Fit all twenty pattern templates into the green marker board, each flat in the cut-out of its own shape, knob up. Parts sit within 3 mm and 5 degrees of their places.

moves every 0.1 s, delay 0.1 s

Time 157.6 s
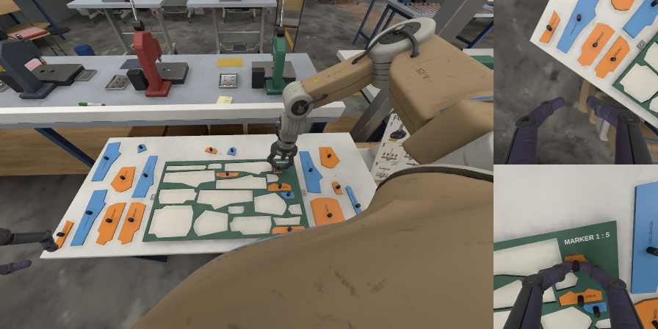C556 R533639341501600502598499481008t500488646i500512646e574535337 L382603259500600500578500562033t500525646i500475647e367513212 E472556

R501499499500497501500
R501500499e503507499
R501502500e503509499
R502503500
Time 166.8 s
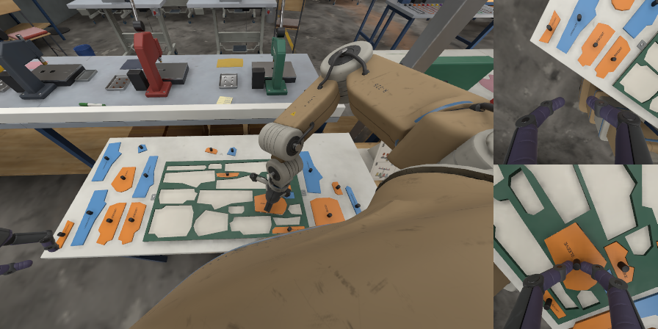C556 R522640303500600501549500587008t500489646i500514646e554544337 L382603259500600500578500562033t500525646i500475647e368513212 E472556

R501503499
R501503500
R501502500
R501501500
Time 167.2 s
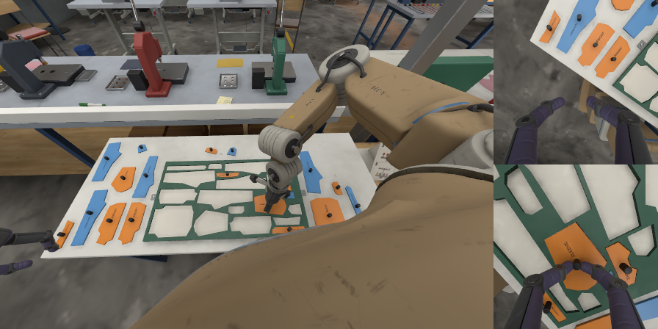C556 R522642304500600501549500587009t500489646i500514646e554546337 L382603259500600500578500562033t500525646i500475647e368513212 E472556

R501500499
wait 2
Rt500502499i500496499
R501498499t500499500i500499500
R501497499t500498500i500502500
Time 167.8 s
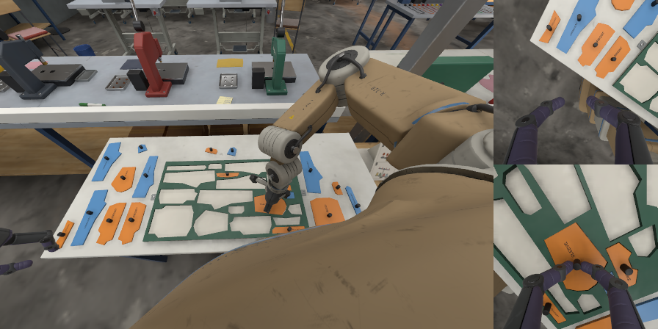C556 R522642303500600501549500587010t500488646i500514646e554546337 L382603259500600500578500562033t500525646i500475647e368513212 E472556

R501495500t500496500i500504500
R501488500t500488500i500511500
R502481500500501500500t500488500
R508476505500505500500i500507500
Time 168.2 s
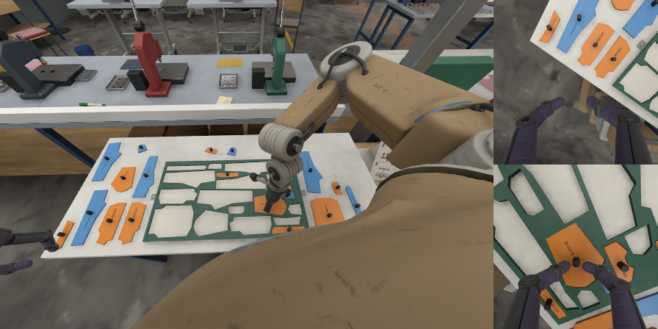C556 R522637304499600501549500587028t500478646i500523647e554542337 L382603259500600500578500562033t500525646i500475647e368513212 E472556

R516475513500510500500
R531483523500519500500
R544493531500527500500
R552498532500531500500e574492486
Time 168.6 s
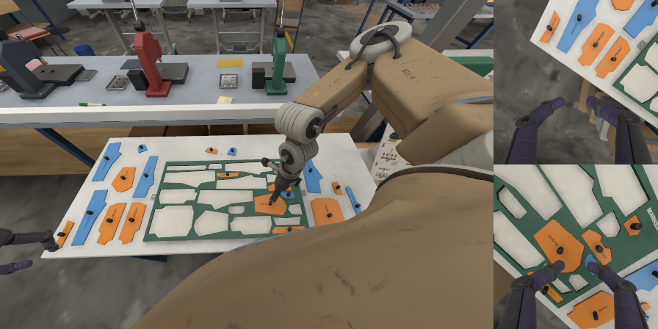C556 R534631313499600501570500571034t500475646i500525647e574536337 L383603259500600500578500562033t500525646i500475647e368513212 E472556

R556499528500533499500
R557499522500533499500
R559499516500534500500
R561499510500534500500
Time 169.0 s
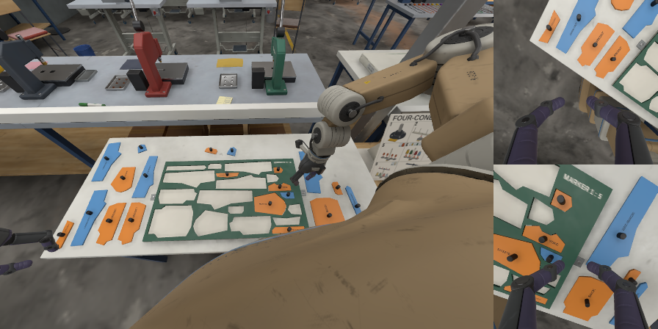C556 R557630322499600500595501530034t500475646i500525647e604534324 L382603259500600500578500562033t500525646i500475647e367513212 E472556

R561499504501533499500
R560499499501532499500
R558501494500530499500
R546506492500523499500
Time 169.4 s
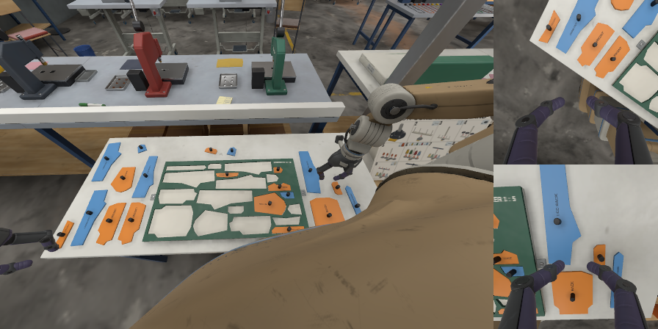C556 R582631323499600500599501484034t500475646i500525647e624537300 L382603259500600500578500562033t500525646i500475647e367513212 E472556

R531512493500515499500
R515514496500508499500
R505512498
R500507499
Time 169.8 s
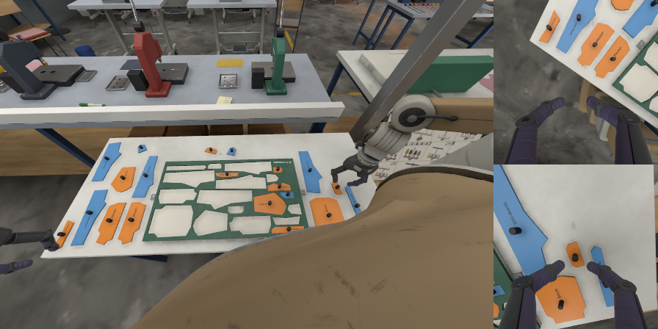C556 R590636321500600500595500470034t500475646i500525647e627538295 L382603260500600500578500562033t500525646i500475647e367513212 E472556

R500501499501500500500
hold
hold
R499505498t500504500i500495500
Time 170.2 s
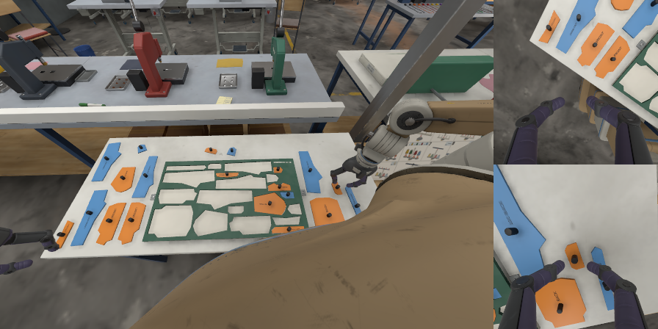C556 R591637321500600500595500470034t500475646i500525647e627538295 L382603259500600500578500562033t500525646i500475647e367513212 E472556

R498512497
R498514498t500504500i500495500
R498511499t500504500i500495500
R500507498t500504500i500495500
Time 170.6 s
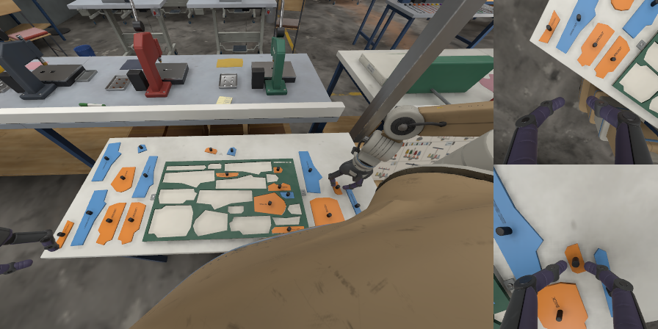C556 R590643321500600500595500470024t500479646i500520647e625538298 L382603259500600500578500562033t500525646i500475647e367513212 E472556

R500503498t500504500i500495500
Rt500504500i500495500
Rt500504500i500495500
Rt500504500i500495500
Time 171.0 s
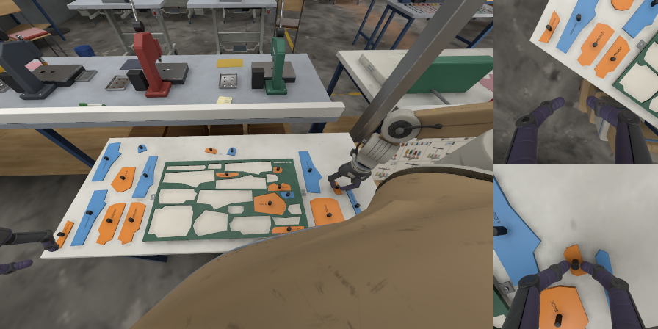C556 R590644320500600500595500470013t500485646i500514647e625538299 L382603259500600500578500562033t500525646i500475647e367513212 E472556

Rt500504500i500495500
Rt500501500i500499500
Rt500504498i500494497
Rt500508496i500488494
Rt500511495i500484492
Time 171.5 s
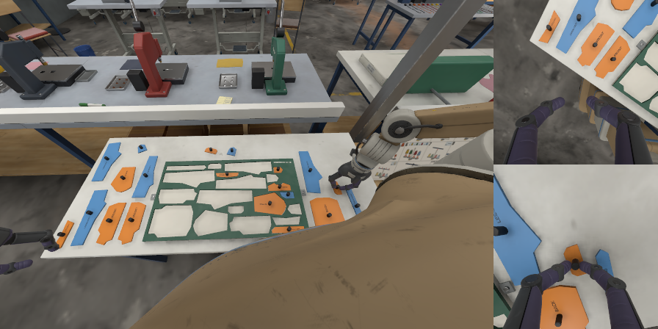C556 R590644320500600500595500470009t500486646i500512646e625538299 L382603259500600500578500562033t500525646i500475647e367513212 E472556

R500498499t500510496i500485494
R500490499
R499480500
R496470500499498501500
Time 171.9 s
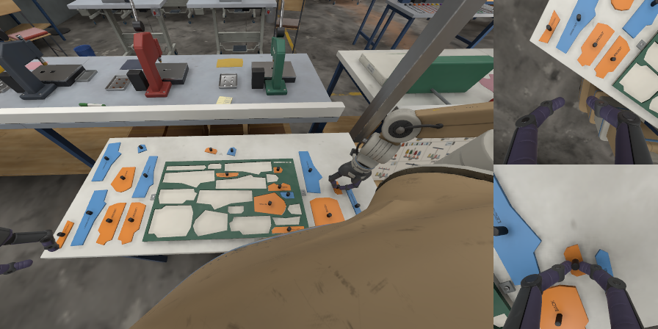C556 R590641320500600500595500470007t500487645i500511646e626538296 L382603259500600500578500562033t500525646i500475647e367513212 E472556

R489467499499495500500
R469476498500487500500
R447488496500478500500
R435496494499473500500
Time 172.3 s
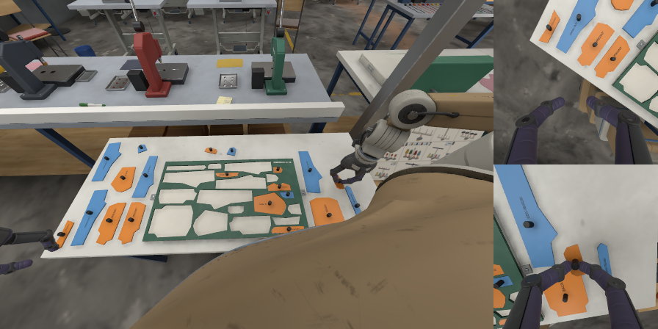C556 R581631321499600500599501483007t500487645i500511646e622537305 L382603260500600500578500562033t500525646i500475647e367513213 E472556

R432498492499471500500
R432498490500471501500
R435498488500472501500e428500549
R436498486499472501500e423499539
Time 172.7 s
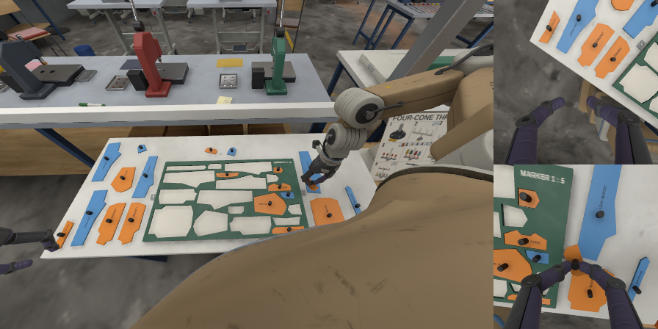C556 R553631317500600500597500524007t500487645i500511646e595537329 L382603259500600500578500562033t500525646i500475647e367513212 E472556

R435499484499471501500e419501528
R435499483500471501500e421503518
R435499481500471501500e423502509
R437498480499472501500e428501499
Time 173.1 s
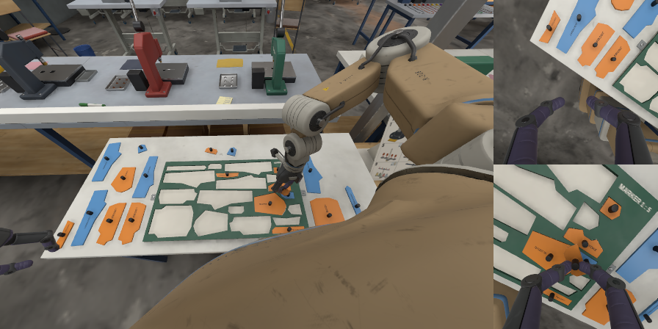C556 R526631311500600499579501562007t500487645i500511646e562538338 L382603259500600500578500562033t500525646i500475647e368513212 E472556

R437498478499472501500e431500492
R439499476500472502500
R444501477500474502500
R461509483500481501500
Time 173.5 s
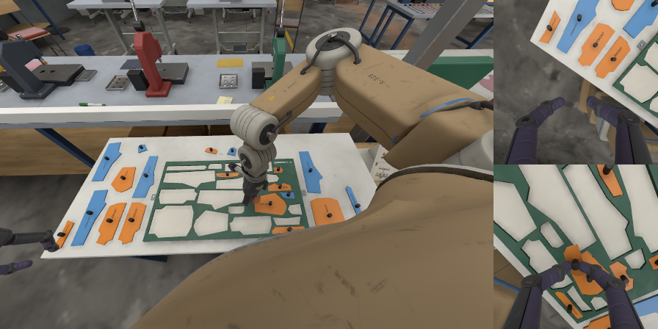C556 R499631303500600498547502588007t500487645i500511646e534538333 L383603259500600500578500562033t500525646i500475647e368513212 E472556

R480517491500490501500
R494519496500496501500
R499515499
R501508500
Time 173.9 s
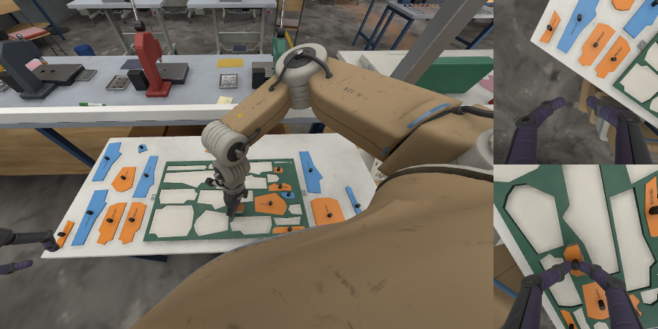C556 R491638299500600498535502594007t500487645i500511646e528544329 L383603259500600500578500562033t500525646i500475647e368513212 E472556

hold
hold
hold
hold
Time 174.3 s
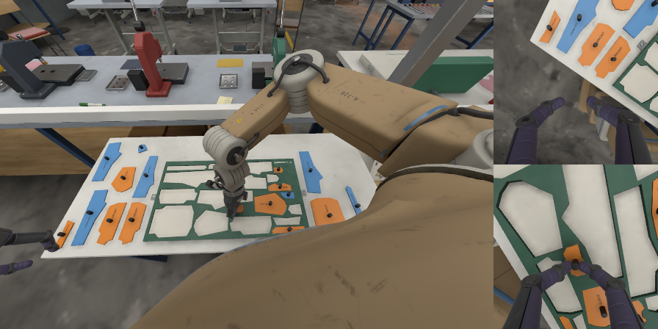C556 R491639299499600498535502594007t500487645i500511646e528544329 L383603259500600500578500562033t500525646i500475647e368513212 E472556

hold
R502499500
hold
R502499500
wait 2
R503500499501498501500
R503501498502497502500
R503502498502498502500
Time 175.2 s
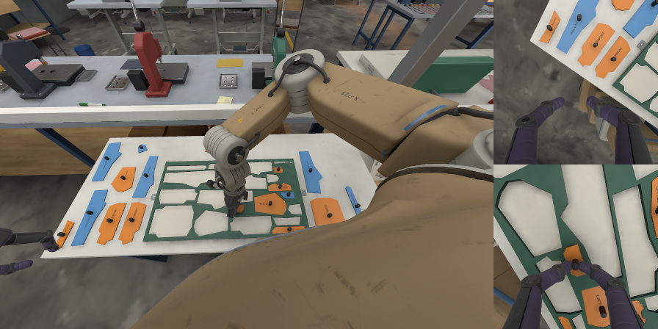C556 R491639299499600499533502594007t500487645i500511646e529545330 L383603259500600500578500562033t500525646i500475647e368513212 E472556

R502503499
R502503500
R501503500
R501503500
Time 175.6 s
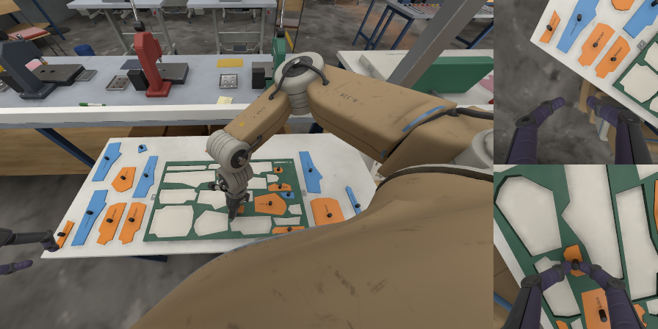C556 R491641299497600500532501595007t500487645i500511646e529546329 L383603259500600500578500562033t500525646i500475647e368513212 E472556

R502502499
R502501499
hold
hold
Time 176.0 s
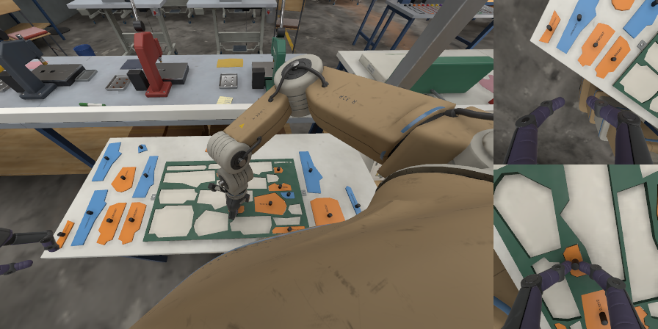C556 R491642299497600500532501595007t500487645i500511646e529546329 L383603259500600500578500562033t500525646i500475647e368513212 E472556

R501499499t500505498i500493497
R501498499t500499500i500499500
R501497500t500498500i500502500
R501494500t500496500i500504500
R502487500t500490500i500512500
R504479500t500489500i500513500
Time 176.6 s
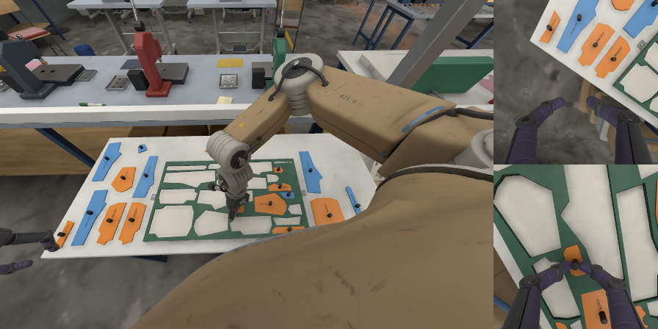C556 R491640299497600500532501595014t500483646i500514646e529545330 L383603259500600500578500562033t500525646i500475647e368513212 E472556

R512475506500504500500t500493500i500510500
R525475513500510499500
R542484522500516499500
R556493530500521499500
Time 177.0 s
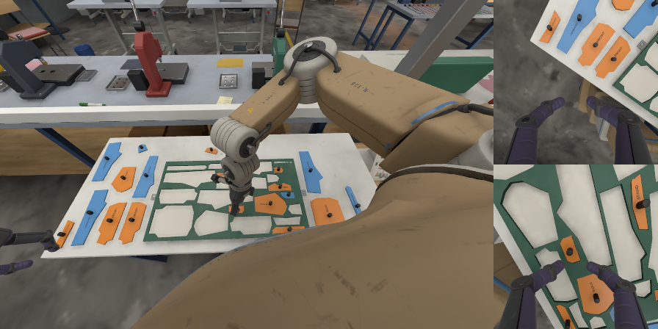C556 R498631303497600500541501591034t500474646i500525646e539538335 L383603259500600500578500562033t500525646i500475647e368513212 E472556

R563499533500524499500
R564500534500525499500e575494507
R563499533500525499500
R562499533500524499500
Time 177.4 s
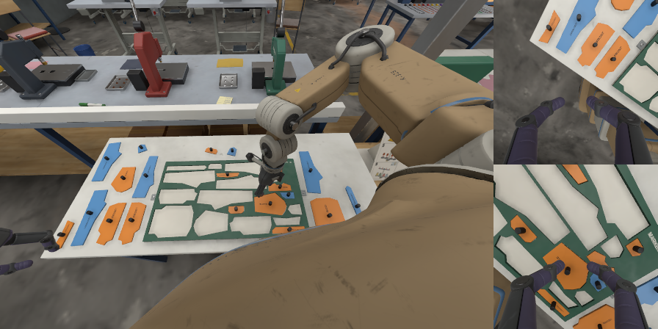C556 R524631317498600501570501572034t500474646i500525646e570536337 L382603259500600500578500562033t500525646i500475647e367513212 E472556

R562499533500524499500
R562499534500524499500
R562499533499524499500
R558500530500522499500
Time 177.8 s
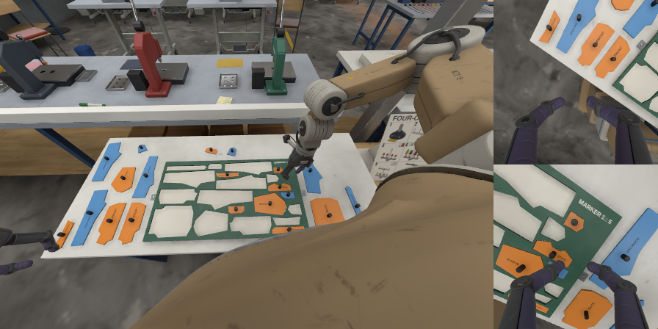C556 R550631331499600500590501543034t500474646i500525646e600535327 L382603259500600500578500562033t500525646i500475647e367513212 E472556

R547505525500519499500
R533511518500513499500
R517514509501507499500
R505513502
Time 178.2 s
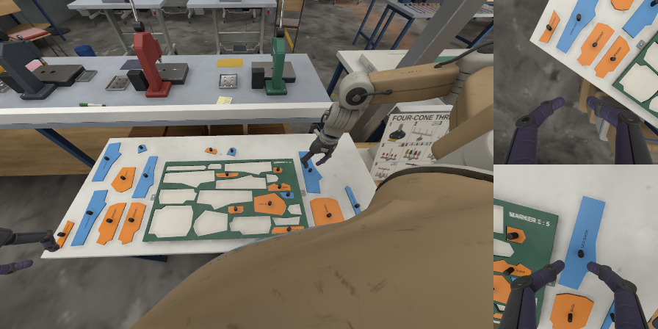C556 R567634341500600499598500520034t500474646i500525646e608537320 L382603259500600500578500562033t500525646i500475647e367513212 E472556

R500507499
hold
R500499498
hold
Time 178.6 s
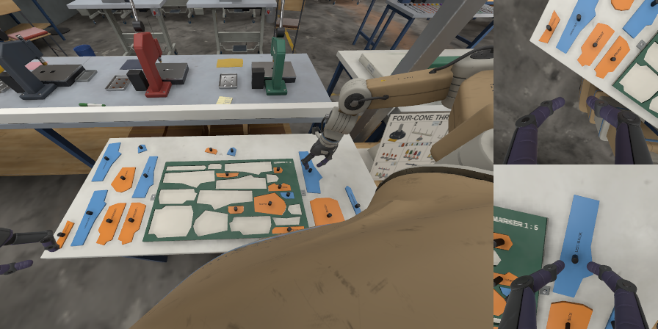C556 R568637341500600500598500519034t500474646i500525646e608538321 L382603259500600500578500562033t500525646i500475647e367513212 E472556

R500500499t500504500i500496500
R499505499
R499511498t500504500i500496500
R499513497t500504500i500496500
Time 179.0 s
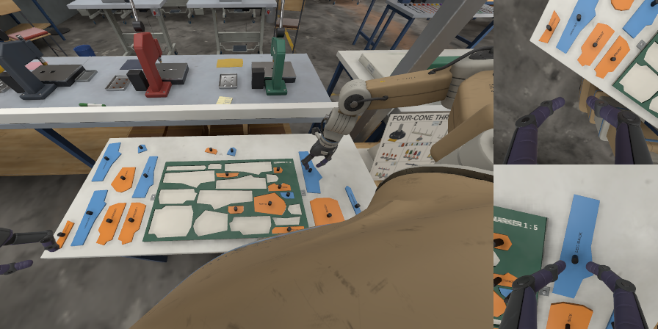C556 R567639341500600500598500519028t500478646i500522646e607539321 L382603259500600500578500562033t500525646i500475647e367513212 E472556

R500512498t500504500i500496500e494501505
R500507499t500504500i500496500e495500504
R500503500t500504500i500496500
Rt500504500i500496500
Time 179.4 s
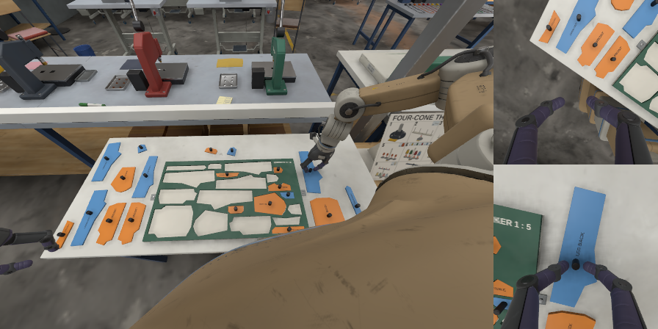C556 R567644340500600500598500519019t500483646i500518646e605539322 L382603259500600500578500562033t500525646i500475647e367513212 E472556

Rt500504500i500496500
Rt500504500i500496500
Rt500504500i500496500
Rt500499500i500500501
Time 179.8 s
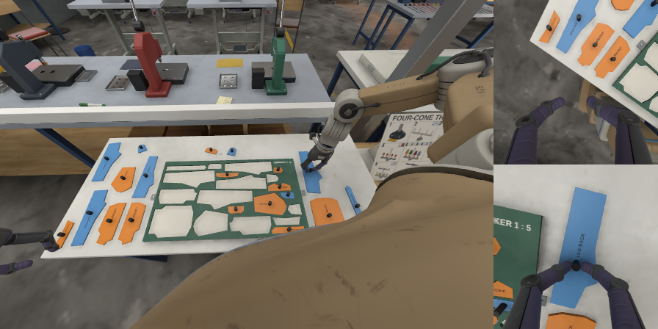C556 R567644340500600500598500519011t500487646i500514647e605540322 L382603259500600500578500562033t500525646i500475647e367513212 E472556

Rt500503499i500494498
Rt500507497i500488495
Rt500511495i500485493
hold
Rt500511496i500485494
R499499498t500510496
hold
R499499498
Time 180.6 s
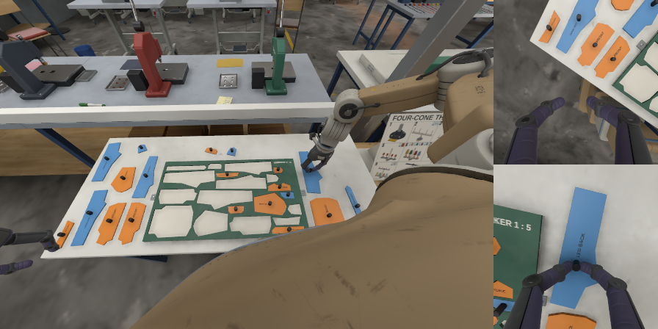C556 R567644340500600500598500519008t500488645i500513646e605540323 L382603259500600500578500562033t500525646i500475647e367513212 E472556

hold
hold
hold
R501489500499500501500
R501479500
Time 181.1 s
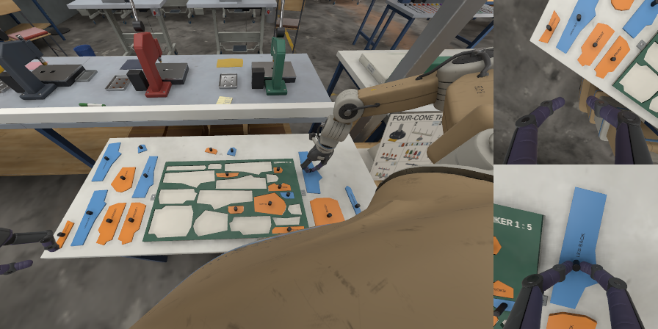C556 R567643340500600500598500520008t500488645i500513646e606539322 L382603259500600500578500562033t500525646i500475647e367513212 E472556

R496469498500503500500
R487465495500507500500
R466475488500517500500
R445489481500527499500
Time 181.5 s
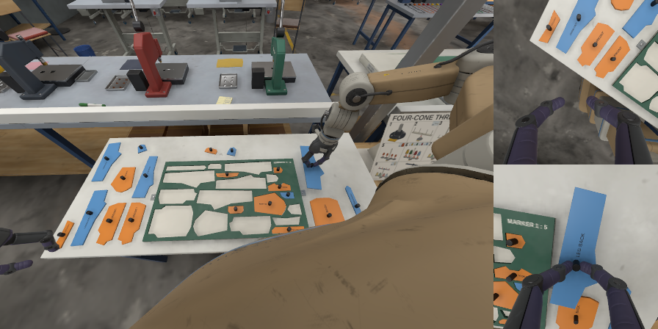C556 R560631338499600500600501507008t500488645i500513646e605535323 L382603259500600500578500562033t500525646i500475647e367513212 E472556

R434497477499533499500e441500535
R432498477499534500500
R435498476500534500500
R435498475500534500500
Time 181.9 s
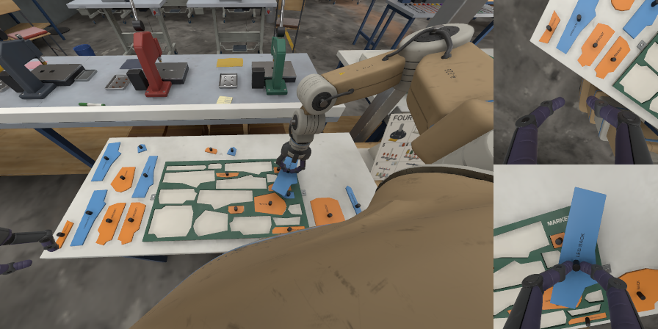C556 R533630329500600500592500461008t500488645i500513646e579536335 L382603259500600500578500562033t500525646i500475647e368513212 E472556

R434498476500535501500e428503509
R434499477500535501500e426497501
R434499477500534500500e427499493
R435498477500533500500e431498486
